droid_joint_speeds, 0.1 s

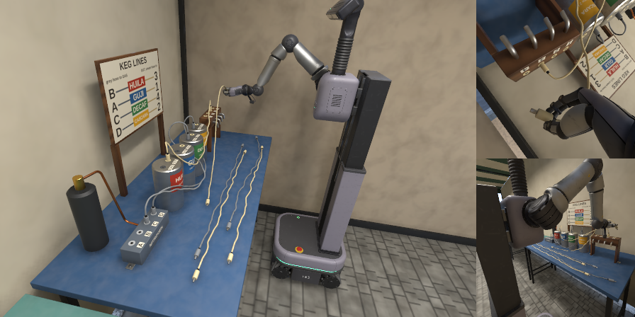R joints 134 11 3 110 -2 59 -104, 630 -223 323, 77 -64 -5, 63 76 -14, 8, tips 10 27 104, 20 48 106, 6 48 105, -9 37 47. Torso joints 809. Base. Camera 291 1314 726, 14 -87 -48, -98 -18 5

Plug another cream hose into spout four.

[-0.14, 0.65, 0.29, -0.76, -1.72, -1.02, 0.98, 1.00, 0.000, 0.000, 0.000, 0.000, 0.000, 0.000, 0.000, 0.000, 0.000, 0.000, 0.000, 0.000, 0.000, 0.000, 0.000, 0.00]
